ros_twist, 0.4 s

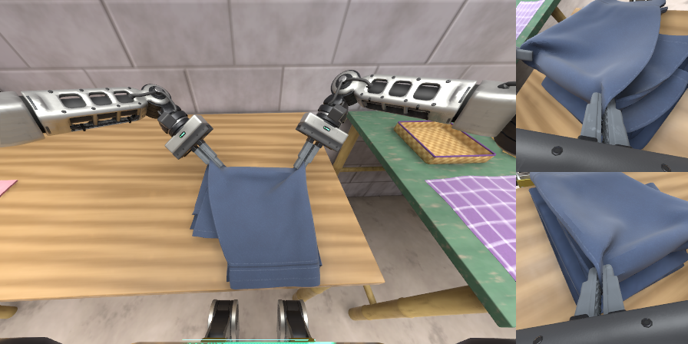R 435 -110 911, -47 47 -74, 26 88 40, 5. L 437 109 910, -41 -67 -62, -35 74 -57, 4. Base. Head 0 48. Camera 119 0 1235, 67 0 -74, 0 -100 0

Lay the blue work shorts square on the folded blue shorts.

right_twist: {linear: {x: 0.045, y: -0.001, z: -0.055}, angular: {x: 0.00, y: 0.15, z: 0.01}}
right_gripper: {position: 0.000}
left_twist: {linear: {x: 0.042, y: 0.001, z: -0.053}, angular: {x: 0.01, y: 0.14, z: 0.01}}
left_gripper: {position: 0.000}
cmd_vel: {linear: {x: 0.000, y: 0.000}, angular: {z: 0.000}}
head: {pan: 0.00, tilt: 0.00}
